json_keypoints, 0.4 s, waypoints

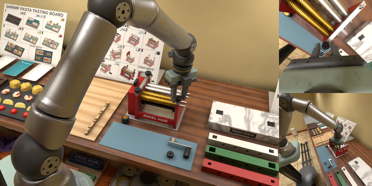R 544 -231 160, 0 -1 -100, 72 -69 0, 36. Base. Camera -286 -372 777, 76 28 -59, 35 -94 2
{"arm": {"points": [543.5, -230.2, 280.3, 523.5, -211.6, 160.2, 563.6, -250.1, 160.4]}, "base": [0.0, 0.0, 0.000]}

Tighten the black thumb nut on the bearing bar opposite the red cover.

{"arm": {"points": [543.9, -229.9, 280.2, 516.6, -235.4, 160.2, 571.2, -225.0, 160.2]}, "base": [0.0, -0.1, 0.000]}
